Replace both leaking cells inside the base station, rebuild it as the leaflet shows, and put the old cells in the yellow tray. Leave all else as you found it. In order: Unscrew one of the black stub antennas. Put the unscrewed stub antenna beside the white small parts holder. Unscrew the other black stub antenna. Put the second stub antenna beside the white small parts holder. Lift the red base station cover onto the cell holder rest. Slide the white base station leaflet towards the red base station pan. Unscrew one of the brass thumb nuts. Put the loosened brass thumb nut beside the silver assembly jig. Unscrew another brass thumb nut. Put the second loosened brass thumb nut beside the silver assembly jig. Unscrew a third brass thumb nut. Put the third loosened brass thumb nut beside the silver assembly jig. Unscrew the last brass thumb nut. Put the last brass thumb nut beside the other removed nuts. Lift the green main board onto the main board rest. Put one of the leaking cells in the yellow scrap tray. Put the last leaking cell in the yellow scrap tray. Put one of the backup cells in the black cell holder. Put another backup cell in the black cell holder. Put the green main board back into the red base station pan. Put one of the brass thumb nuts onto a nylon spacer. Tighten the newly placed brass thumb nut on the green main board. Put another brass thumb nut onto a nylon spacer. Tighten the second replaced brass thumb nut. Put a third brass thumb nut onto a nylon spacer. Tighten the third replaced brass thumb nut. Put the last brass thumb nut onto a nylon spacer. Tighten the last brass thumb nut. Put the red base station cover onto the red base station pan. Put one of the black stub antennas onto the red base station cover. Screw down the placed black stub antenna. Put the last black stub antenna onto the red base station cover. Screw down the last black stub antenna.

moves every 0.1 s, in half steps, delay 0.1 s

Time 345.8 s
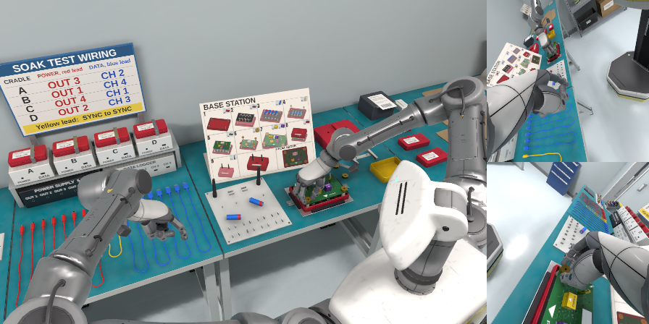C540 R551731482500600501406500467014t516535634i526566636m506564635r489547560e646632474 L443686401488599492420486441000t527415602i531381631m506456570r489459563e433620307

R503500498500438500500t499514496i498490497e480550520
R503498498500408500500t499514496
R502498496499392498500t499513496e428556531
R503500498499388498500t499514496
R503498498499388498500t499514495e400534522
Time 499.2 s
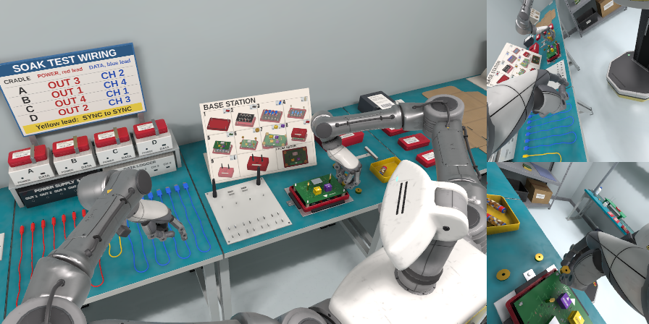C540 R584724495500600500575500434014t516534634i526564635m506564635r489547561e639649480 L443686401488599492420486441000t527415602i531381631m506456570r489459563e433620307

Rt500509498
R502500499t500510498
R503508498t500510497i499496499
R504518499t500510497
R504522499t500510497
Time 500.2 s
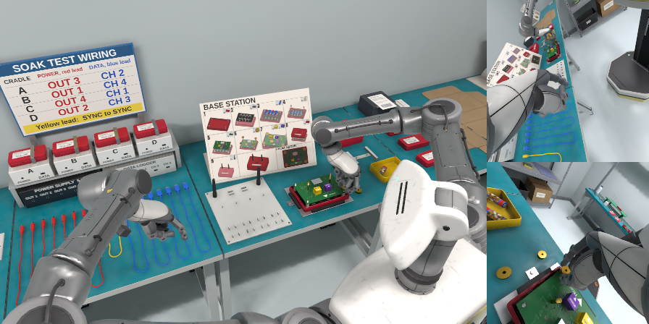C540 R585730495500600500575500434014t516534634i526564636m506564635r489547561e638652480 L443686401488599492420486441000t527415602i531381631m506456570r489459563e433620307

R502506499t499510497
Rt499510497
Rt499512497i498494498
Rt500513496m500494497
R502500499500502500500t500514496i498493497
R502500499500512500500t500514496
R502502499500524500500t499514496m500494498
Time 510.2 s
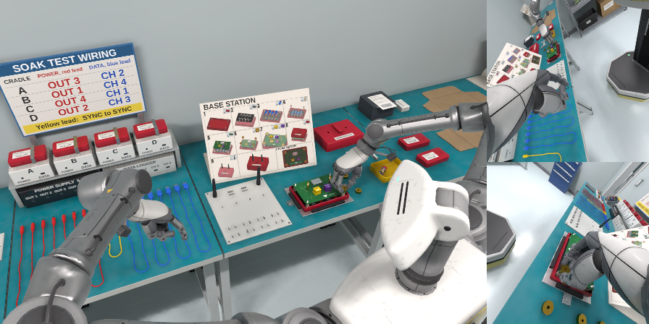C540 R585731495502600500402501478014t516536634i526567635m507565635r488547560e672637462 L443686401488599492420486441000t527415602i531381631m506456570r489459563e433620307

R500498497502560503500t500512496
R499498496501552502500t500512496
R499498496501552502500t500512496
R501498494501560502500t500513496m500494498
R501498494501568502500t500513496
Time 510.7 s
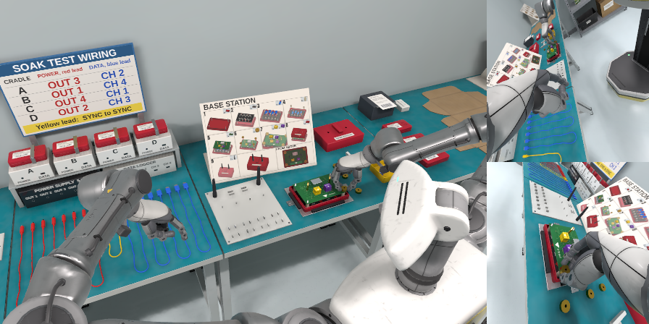C540 R585731495501600499408501539014t516535634i526566635m507565635r488547560e679638456 L443686401488599492420486441000t527415602i531381631m506456570r489459563e433620307

R499498496504574502500t500513496
R499498498503586500500t500513496
R499498498503600500500t500513496
R499498498503610500500t500513496
R499498498502612499500t500513496e421522564
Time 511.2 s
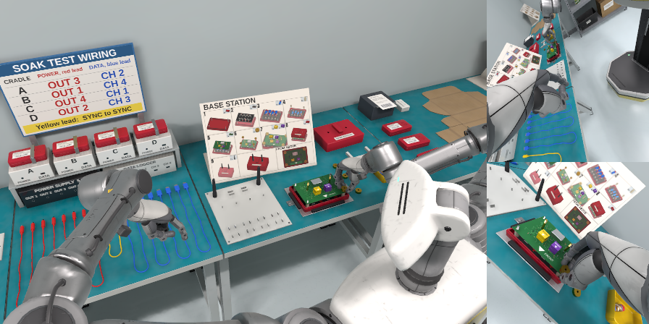C540 R585731495500600499461500592014t516535634i526566635m507565635r488547560e675645462 L443686401488599492420486441000t527415602i531381631m506456570r489459563e433620307

R499498498500612497500t500513496
R499498498500610497500t500513496
R499496498502592496500t500514496e407510549
R500496497501568494500t500514496
R500496497499540496500t500514496
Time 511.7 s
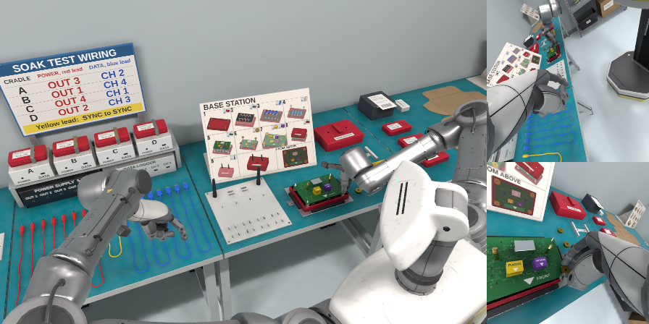C540 R584730495499600500550500587014t516535634i526566635m507564635r488547560e654648474 L443686401488599492420486441000t527415602i531381631m506456570r489459563e433620307

Rt500514496
Rt500514496
Rt500514496
Rt500511497i499495498m500496498
Rt500504499i500498499m500498499
Rt500499500i500501500m500500499
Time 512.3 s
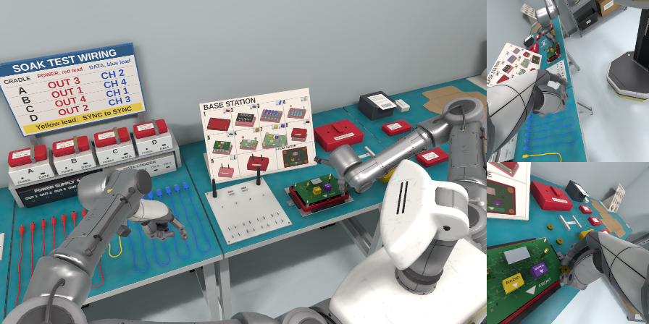C540 R584730495500600500559500580015t516535634i526567635m507565635r488547560e652649475 L443686401488599492420486441000t527415602i531381631m506456570r489459563e433620307

R502498499500492500500m500501500
R502498499500480500500t500499500
R502498499500448500500t500499500i500501500m500501500
R502498499501414502500t500498500i500503500m500503500e570492463
R502500499501394502500t499497500m500504500
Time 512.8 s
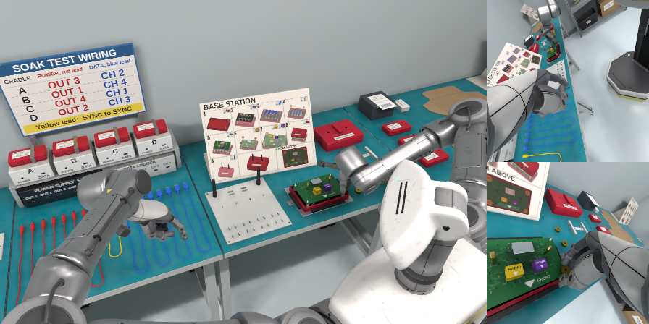C540 R584730495501600500528500596020t516532634i526569635m507568635r488547560e660648471 L443686401488599492420486441000t527415602i531381631m506456570r489459563e433620307

R502498496500388503500
R503498498500388503500r500499501
R503498498500388503500m500502500r500498505
R504498499500394503500i500501500m500501500r501497507e546472454
R504498499500402503500r501498507
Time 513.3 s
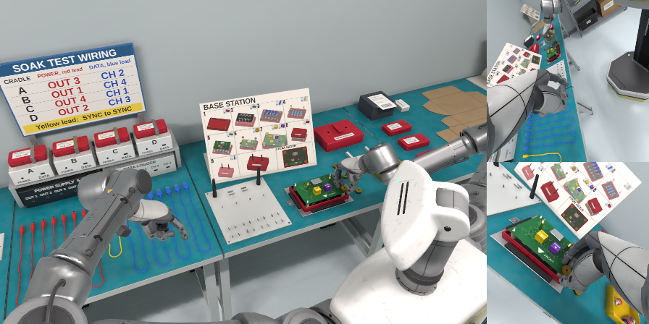C540 R584731495502600500442501582025t515530634i526571635m507571635r489545563e677644460 L443686401488599492420486441000t527415602i531381631m506456570r489459563e433620307

R502496499498414504500r500499506
R500496500498432504500
R498496501500444503500r500500502e477466510
R501496502501450502500
R501496502500448500500
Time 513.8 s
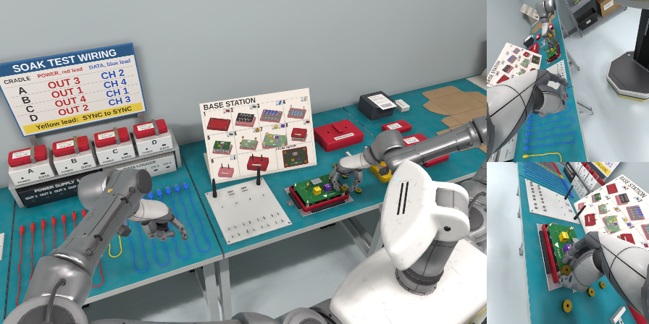C540 R585731495500600500403500525025t515530634i526571635m507572635r489543571e677635457 L443686401488599492420486441000t527415602i531381631m506456570r489459563e433620307

R502498499499446498500e473498521
R499498496499440498500e483526523
R499498496499438498500
R499498496499428498500e467536536
R499498496497410500500
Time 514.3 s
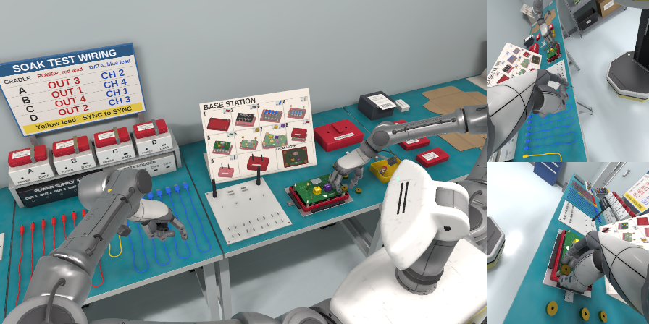C540 R585730495500600501404500471025t515530634i526571635m507571635r489543571e672639462 L443686401488599492420486441000t527415602i531381631m506456570r489459563e433620307

R499498496497394500500
R499498498499388498500
R499498498499388498500e409528553
R500498497498388497500
R502498499499388496500
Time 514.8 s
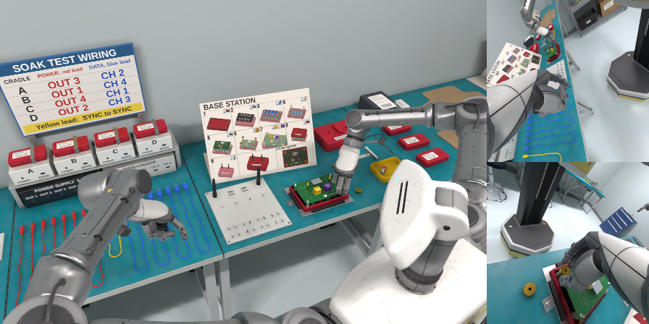C540 R584730495498600500461499408025t515530634i526571635m507571635r489543571e658646472 L443686401488599492420485441000t527415602i531381631m506456570r489459563e433620307

R502500499502388496500e416516532
R502500499502388496500e418500525
R502498499502388496500
R502498499502404496500
R502500499502430496500
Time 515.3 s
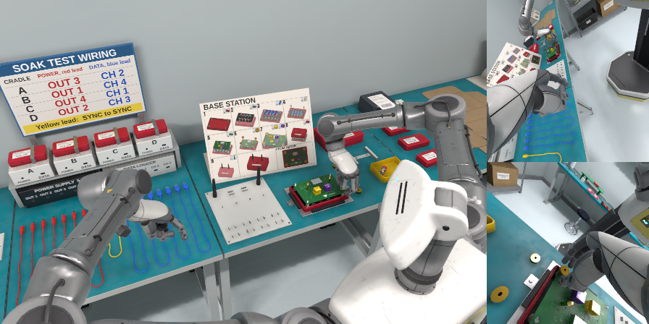C540 R584730495498600499556500417025t515530634i526571635m507571635r489543571e640648479 L443686401488599492420486441000t527415602i531381631m506456570r489459563e433620307

R503500500502460496500e478500504
hold
R503500500502496499500
R502500499
hold
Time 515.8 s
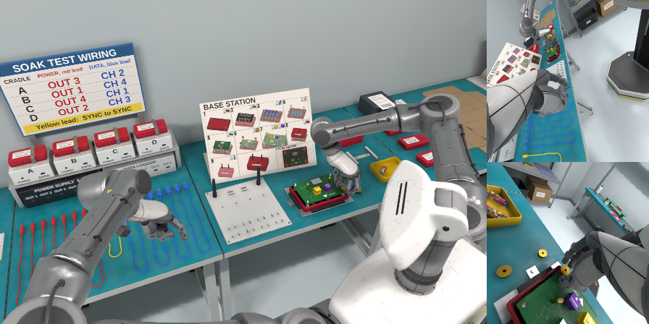C540 R584731495500600500575500434025t515530634i526571635m507571635r489543571e636648480 L443686401488599492420486441000t527415602i531381631m506456570r489459563e433620307

Rt501504500i500497500m500496500
R503498498t501505500i500496500m500495500
Rt501505500i500496500m500495500
R503498498500502500500t500499500i500496500m500495500
Ri500496500m500495500
Ri500495500m500494500
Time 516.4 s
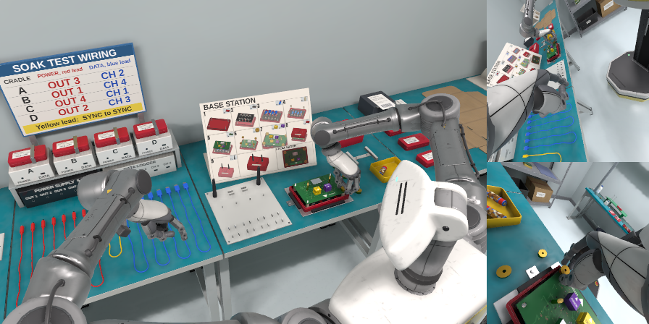C540 R584730495500600500574500433018t515531635i526566635m507565636r489543571e637648480 L443686401488599492420486441000t527415602i531381631m506456570r489459563e433620307

Rt500501500i500495500m500499500
Rt501505499i499499500m500498499
R500500500500508500500t501511497i499498498m499496497r500500498
R500500500500518500500t501513497i499497498m499494497r500500497
R502498499500536500500t501511497i499496498r500500497
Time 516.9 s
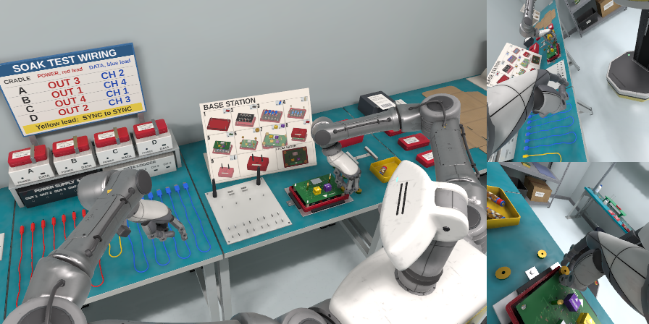C540 R584731495500600500572499430015t516532634i526564635m507563635r489543570e637648480 L443686401488599492420486441000t527415602i531381631m506456570r489459563e433620307

R502498499501554502500t501510498i499495499r500500497
R502498499501576502500t501512497i499494498r500500497e524498494
R503498498500596500500t501513496i499493498m500493497r500500497
R503498498500608500500t501515496r500501497
R504498499498612501500t501515496r500501497e566490477
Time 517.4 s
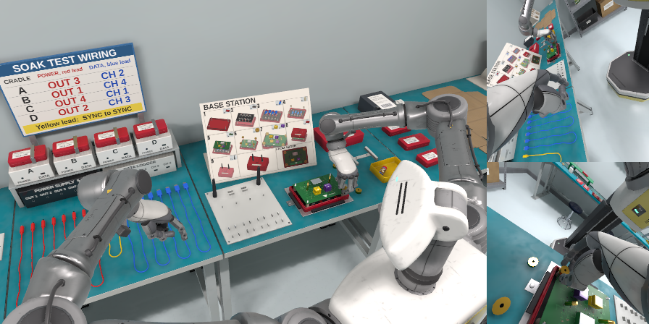C540 R584731495501600500516500401014t516533634i526564635m506562635r489544565e646648478 L443686401488599492420486441000t527415602i531381631m506456570r489459563e433620307

R504498499500612503500t501515496r500501497
R504498499501612502500t501515496
R504498499501614502500t501514496r500501498e580474456
R506498498500614503500t500514496i498493498
R505498496500606503500t500514496r500502499
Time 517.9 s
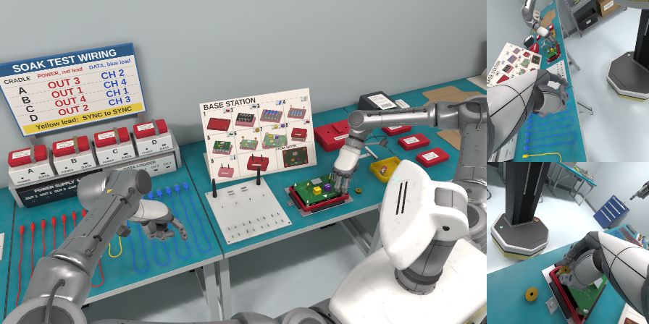C540 R584731495501600500425501434014t516533634i526564635m507562635r489545561e665642467 L443686401488599492420486441000t527415602i531381631m506456570r489459563e433620307

R506498498501594502500t500514496
R506500498503586500500t500514496e539468462
R505500496502576503500t500513496m500492497
R504498495502564503500t500512497i498490497
R502500496501556502500t499512497
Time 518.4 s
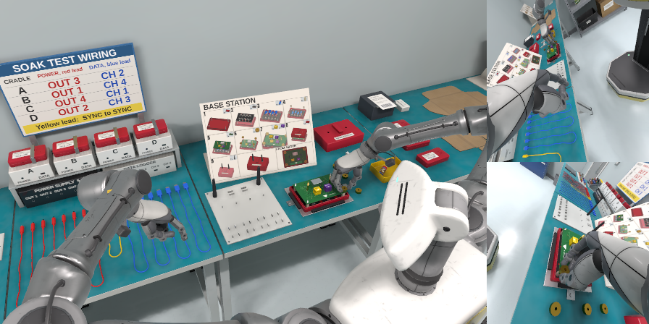C540 R584731495501600500400501507014t516534634i526565636m507563636r489547560e676636458 L443686401488599492420486441000t527415602i531381631m506456570r489459563e433620307

R501500494501556502500t499512496
R502500493501560502500t499513496i499491497
R502500493501566502500t500513496i499492497
R502498493501572502500t499513496
R501498494501584502500t499513496
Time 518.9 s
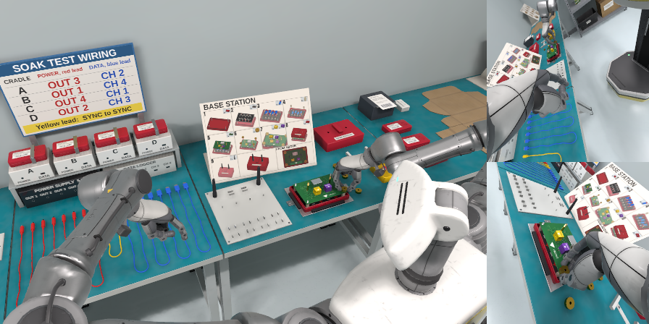C540 R585731495501600499419501558014t516534634i526565635m507563636r489547560e681642456 L443686401488599492420486441000t527415602i531381631m506456570r489459563e433620307

R499500496503600500500t499513496
R499498496503608500500t499513496
R499498496502612499500t499513496
R498498497502612499500t499513496e404524569
R498498497500610497500t499514496m499493497
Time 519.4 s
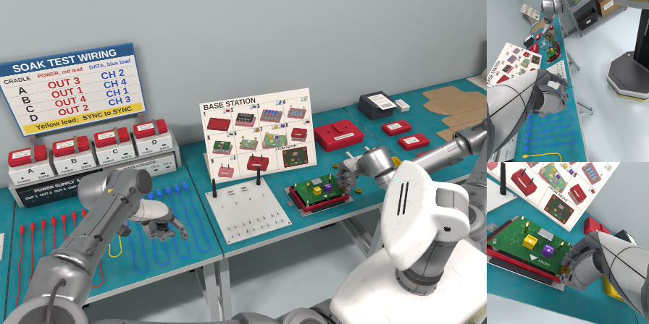C540 R585731495499600499497501600014t516533634i526564635m507562636r489547560e668649467 L443686401488599492420485441000t527415602i531381631m506456570r489459563e433620307

R496496495500596497500t499514496
R498496497502576496500t499514496
R499498496502546496500t499514496
Rt499514496
R500496497t499514496
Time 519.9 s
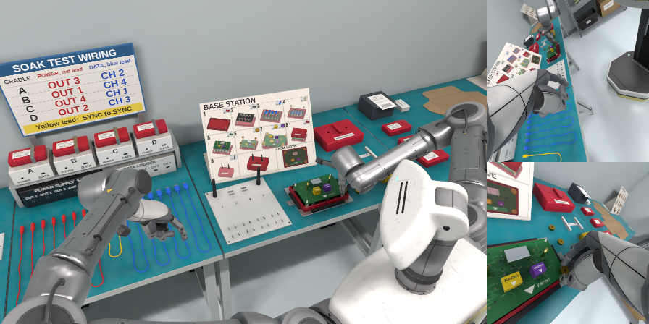C540 R585731495499600501559500580014t516533634i526564635m507562635r489547560e654652475 L443686401488599492420486441000t527415602i531381631m506456570r489459563e433620307

R500496497499500498500t499514496
Rt499514496
Rt499514496
Rt499513496i499494498m500494497
Rt499506499i499497499m500497499
Rt500499500i500501500m499500500
R500498500500494500500m500501500
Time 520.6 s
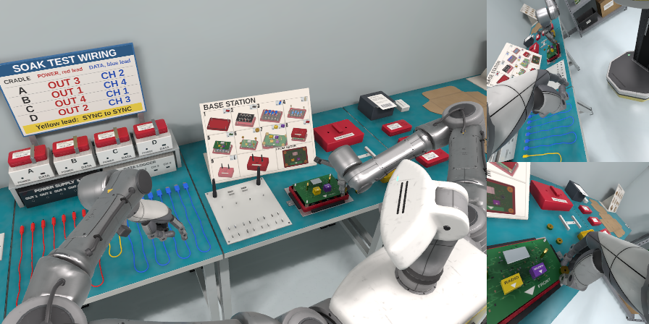C540 R585731495500600500560500580015t516532634i526565635m507563636r489547560e653652475 L443686401488599492420486441000t527415602i531381631m506456570r489459563e433620307

R500498500500484500500t500499500
R502498499500456500500i500501500m500501500
R502500499500420503500t500499500i500502500m500502500e567486466
R503500498500396503500t499496499i500505500m500506499r500499502
R505498496501388502500i500505500m500509499r500498505
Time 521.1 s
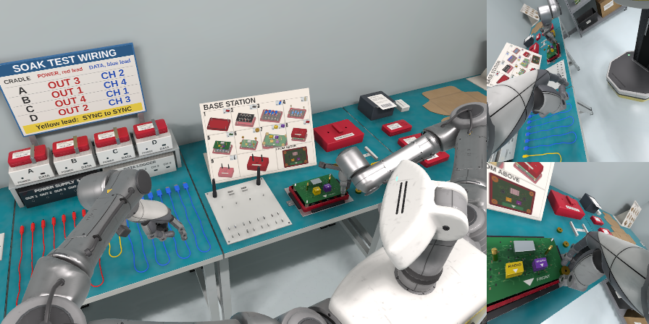C540 R584731495500600500523500597020t515530634i526567635m506566636r489547560e665649469 L443686401488599492420486441000t527415602i531381631m506456570r489459563e433620307

R505498496501386502500t500498500m500506499r500499506
R503498498500388503500t500501500m500502500r500499506
R502498499500390503500t500502500r500499505
R503498498498394504500r500498504e525466468
R503496500498408504500r500499503
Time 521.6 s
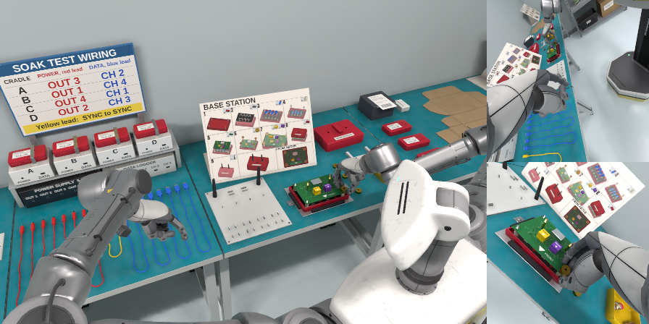C540 R584731494502600500430501572027t515529634i526571635m506572635r489544569e681643456 L443686401488599492420486441000t527415602i531381631m506456570r489459563e433620307

R501494502498426504500
R501496502500440503500
R501498502501446502500
R503498500500444500500
R500498497499440498500
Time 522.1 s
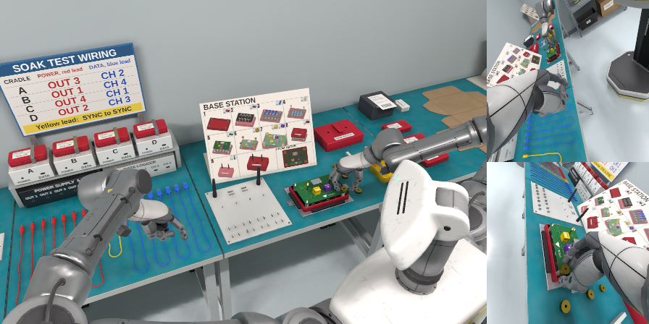C540 R585731495500600500402500518026t515529634i526571635m506572635r489544571e677636458 L443686401488599492420486441000t527415602i531381631m506456570r489459563e433620307

R496496495499438498500
R499496496499436498500
R500498497499420498500
R500498497497400500500
R498498497497390500500e422532556
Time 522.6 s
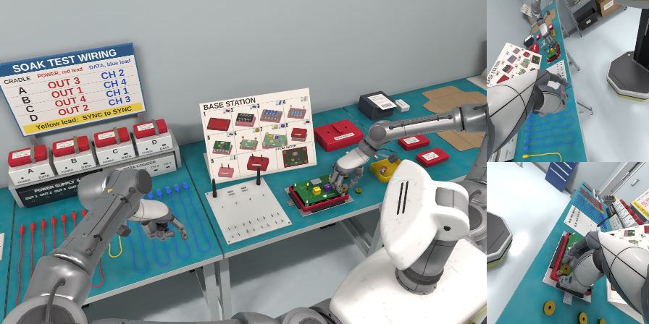C540 R585731495500600501410500456026t515529634i526571635m506572635r489544571e668640466 L443686401488599492420486441000t527415602i531381631m506456570r489459563e433620307

R499498498499388498500
R499498498500388497500e410528550
R502498499499388496500
R502498499499388496500e411518536
R503500498501388494500
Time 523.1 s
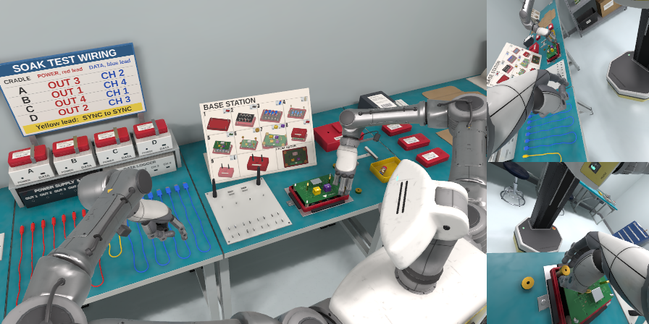C540 R584730495498600500488500401026t515529634i526571635m506572635r489544571e648646477 L443686401488599492420486441000t527415602i531381631m506456570r489459563e433620307

R502500499502388496500e430510521
R502500499502392496500
R503500500502414496500e457502510
R503498500502442496500
R503498500503470498500
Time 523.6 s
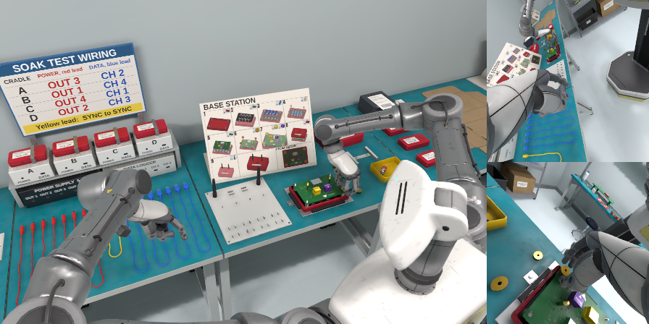C540 R584731495499600499569500428026t515529634i526571635m506572635r489544571e637647480 L443686401488599492420486441000t527415602i531381631m506456570r489459563e433620307

R502500499502490499500
hold
hold
R503500500i500499500m500499500
Rt501503500i500495500m500496500
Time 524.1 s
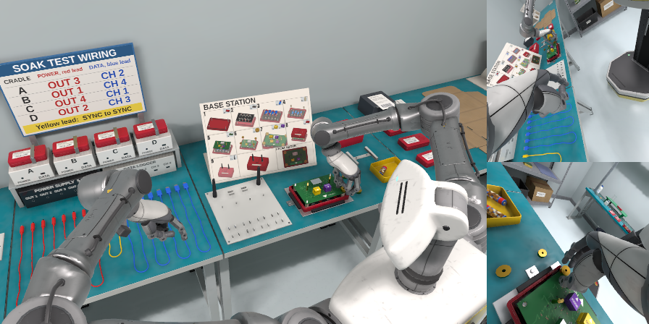C540 R584731495500600500575500434026t515529634i526571635m506572635r489544571e636647480 L443686401488599492420486441000t527415602i531381631m506456570r489459563e433620307

hold
R503498498500502500500t501503500i499495500m500496500
Rt500503500i499495500m500496500
R502498499t500498500i500495500m500496500
Ri500495500m500495500
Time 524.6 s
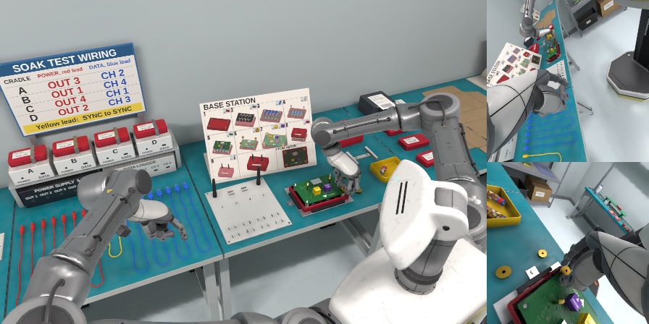C540 R585731495500600500574500433018t515531634i526564636m506566635r489544571e636647480 L443686401488599492420486441000t527415602i531381631m506456570r489459563e433620307

R502498499500504500500t500503499i500498499m500499499
R502500499500512500500t501509498i499496498m500498498r500500498
R500500500500526500500t501515497i499495498m500496498r500500497
R502498499500546500500t501515497i499494498m500494498r500500497
R502498499500564500500t501513497i498493498r500500497
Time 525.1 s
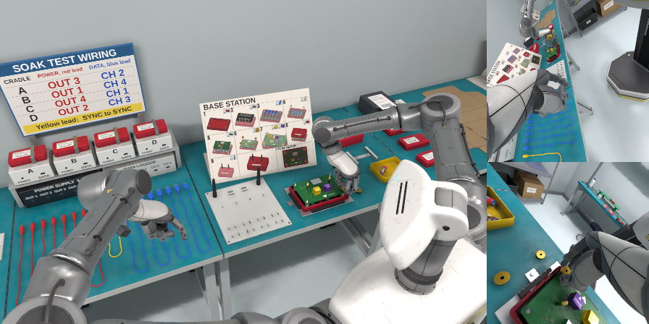C540 R584731495500600500560499420015t516533634i526563635m507565635r489544568e638648480 L443686401488599492420486441000t527415602i531381631m506456570r489459563e433620307

R502498499501586502500t501513497i498492498m500492497r500500497e529496492
R502498499501602502500t501513497r500500497
R502498499500610500500t501513496r500501497e558490480
R503498500498612501500t501513496i499493497m499492497r500501497
R503498500500612503500t500513496r500501497
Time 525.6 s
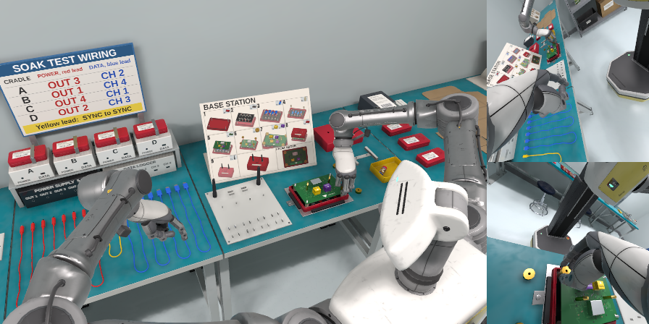C540 R584731495501600500476500403014t516533634i526562636m507565635r489545564e651646475 L443686401488599492420486441000t527415602i531381631m506456570r489459563e433620307

R503498500501612502500t500513496r500501497e582480459
R503498500501612502500t500512497
R503498500501610502500t500512497r500501499e573468451
R503498500502602503500t500512497r500501499
R504500502504590502500t500512496e547468459
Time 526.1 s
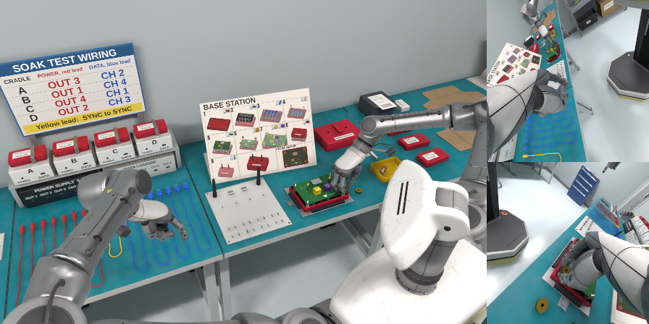C540 R584731495501600499406501466014t516534634i526563635m507565635r489546561e670639464 L443686401488599492420486441000t527415602i531381631m506456570r489459563e433620307

R504500502504580502500t500512496
R504498502502568503500t500512496
R504498499502558503500t500511497
R503498498501552502500t500511497
R503498498501554502500t500511497m500490496
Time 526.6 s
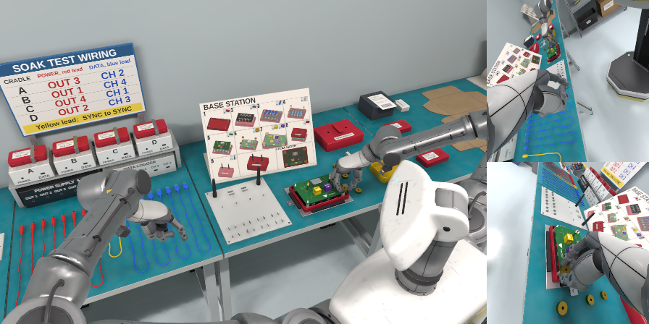C540 R584731495501600499403501525014t516534634i527563635m507566636r489546560e677636457 L443686401488599492420486441000t527415602i531381631m506456570r489459563e433620307

R503500498501560502500t500511497
R503498498503568500500t500511497
R503498498503574500500t500511497
R503498498503588500500t500511497
R503498498503604500500t500511497
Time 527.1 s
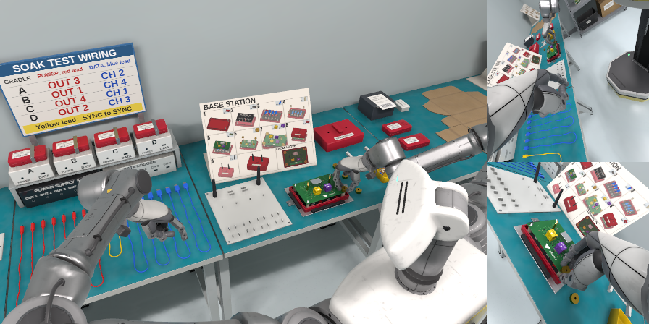C540 R584731495500600499438501578014t516534634i527563635m508566636r489546560e680643457 L443686401488599492420486441000t527415602i531381631m506456570r489459563e433620307

R503498498503610500500t500511497e438526553
R503498498502612499500t500512497
R503498498500612497500t500512497
R503498498500608497500t500512497e400518560
R502498496502590496500t500513496i498493498m499491496
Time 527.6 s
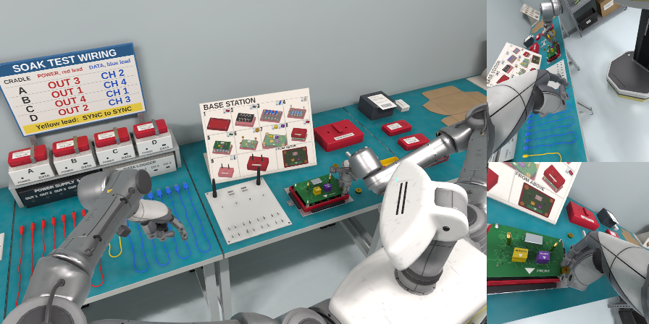C540 R584731495498600500532501595014t516533634i526562635m508565635r489546560e661649471 L443686401488599492420486441000t527415602i531381631m506456570r489459563e433620307

R502496496501568494500t500513496i498494498
R502498496499538496500t500513496
Rt500513496
Rt500513496
Rt500513496
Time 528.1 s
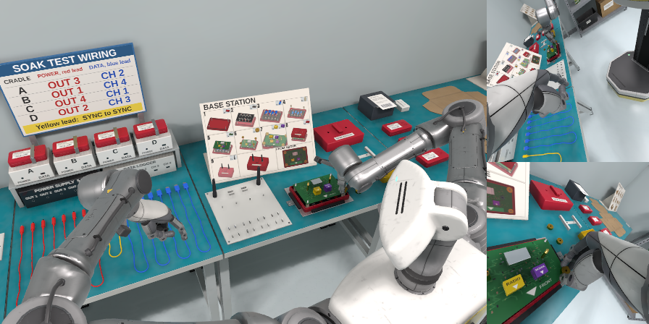C540 R584731495500600500560500580014t516534634i526563635m507565635r489546560e653650475 L443686401488599492420486441000t527415602i531381631m506456570r489459563e433620307

R502498499500500500500t500513496
Rt500513496
Rt500513496
Rt500513496
Rt500513496i499494498
Rt500513496
Rt500513496
Rt500513496
Rt500513496i499495498m499492496
Rt500506498i499498499m500496498
R503498498500498500500t500499500i500501500m501500500
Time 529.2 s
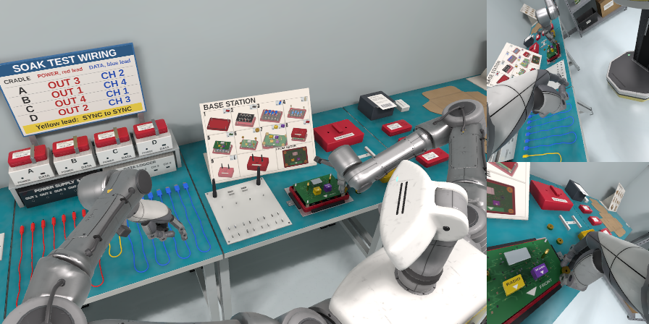C540 R584731495500600500560500580014t516533634i526563635m507565635r489546560e653650475 L443686401488599492420486441000t527415602i531381631m506456570r489459563e433620307

R502498496502494499500m500501500
R502498496502486499500
R502498499500460500500t500499500i500501500m500501500
R502498499498422501500i500501500m500501500
R503498498498398501500t499496500i500504500m500504500
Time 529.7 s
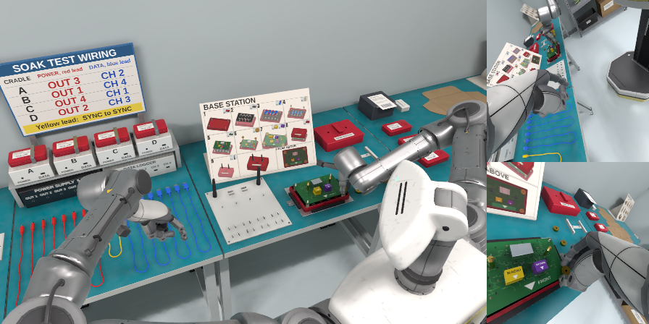C540 R584731495500600500534500594019t515531634i526565636m507567636r489546560e660650472 L443686401488599492420486441000t527415602i531381631m506456570r489459563e433620307

R503498498501388502500t499496500e596478441
R503498498501388502500t500498500m500503500r500500501
R503498498500386503500t500501500i500504500m500502500r500498505
R503498500498392504500t500502500i499503500r500499506
R503498500498400504500r500499506
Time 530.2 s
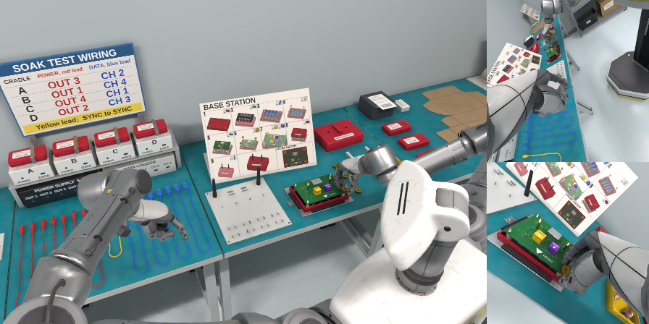C540 R585731495502600500440501580026t515529634i526570635m507572636r489545564e679644458 L443686401488599492420486441000t527415602i531381631m506456570r489459563e433620307

R502496499500410503500r500499505e508470484
R502496499500424503500i500501500
R500496500500438503500
R501498502500446503500r500500501
R501498502500446500500r500500502
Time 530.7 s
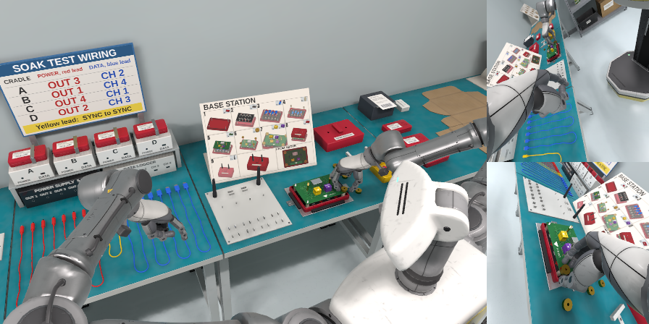C540 R585731495500600500403500526026t515529634i526572635m507572636r489544569e678637456 L443686401488599492420486441000t527415602i531381631m506456570r489459563e433620307

R500496500500444500500
R498496497499440498500
R499496496497438500500
R499498496497426500500
R500498497499408498500
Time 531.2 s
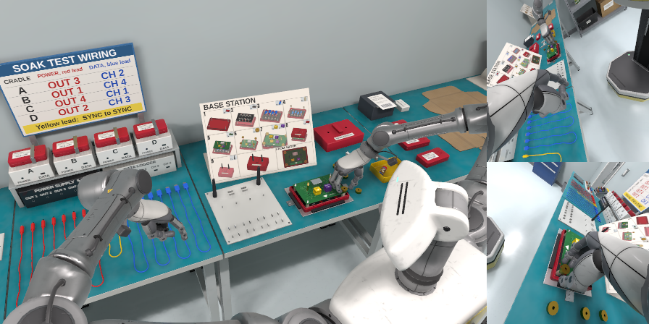C540 R585731495500600501404500471026t515529634i526572635m507572635r489544571e671638462 L443686401488599492420486441000t527415602i531381631m506456570r489459563e433620307

R498498497499394498500e426530555
R499498498499388498500
R499498498499388498500
R500498497498388497500e409526545
R500498497499388496500
